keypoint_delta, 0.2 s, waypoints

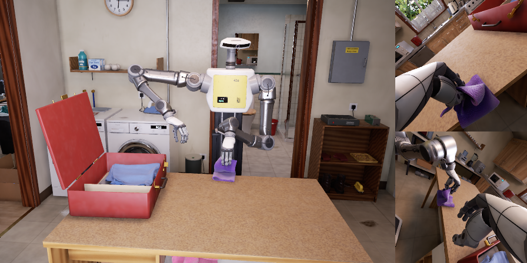R -93 541 1768, 11 99 -8, 76 -14 -64, 44, tips 14 21 134, 25 81 135, 6 81 135, -11 82 132. L 166 646 1675, -1 100 -2, 18 2 98, 0, tips 18 -45 133, 26 -61 136, 5 -61 136, -11 -54 132. Base. Camera 729, 0 27 96, 100 -1 0

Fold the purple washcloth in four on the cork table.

R500500500497501503504500497t500500500i500500500r500500500 L497508483503498518503501518t505461477i495525488m500514493 B500500500
